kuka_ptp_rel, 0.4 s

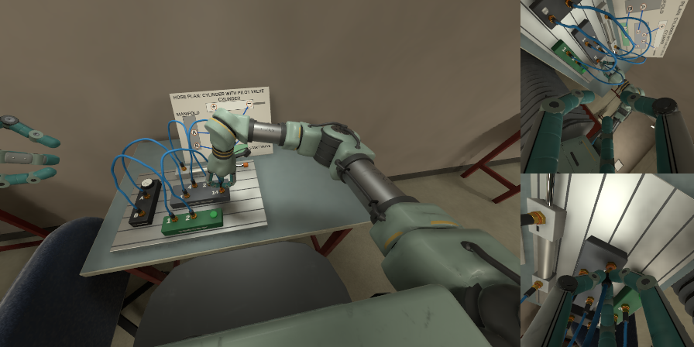R joints 79 11 -80 91 -136 104 50, 503 57 102, 7 19 -98, -99 8 -6, 8, tips 0 -11 146, 10 6 146, -11 6 146. L joints 118 88 -88 114 -74 87 2, 389 322 370, 33 -69 -64, 92 8 39, 44, tips 0 30 146, 26 -15 147, -26 -15 146. Torso joints 328. Base. Head -10 48. Camera 103 -11 581, 66 -12 -75, -17 -98 0

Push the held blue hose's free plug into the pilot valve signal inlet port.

R: PTP_REL {A1 -0.88, A2 -0.08, A3 -0.36, A4 -0.20, A5 -0.50, A6 -0.76, A7 0.22}
R: GRIP(0.0)
L: GRIP(43.7)
